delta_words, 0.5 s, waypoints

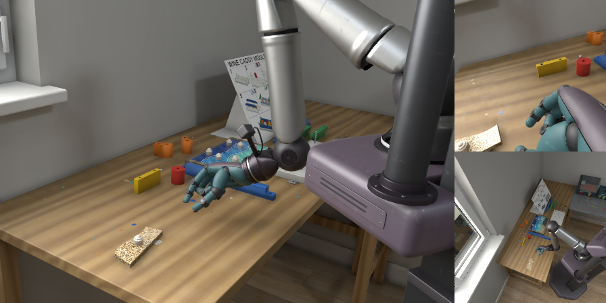R -45 455 906, -63 68 -37, -51 0 86, 16, tips 15 25 124, 15 68 126, 7 43 74, -10 40 66, -21 40 59. Camera 522, 2 35 94, 100 -6 0

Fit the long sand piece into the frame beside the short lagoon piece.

R left 88 down 28 near 78 ccw 5 open 1t500500500i500500500m499500500r500500500l500500499
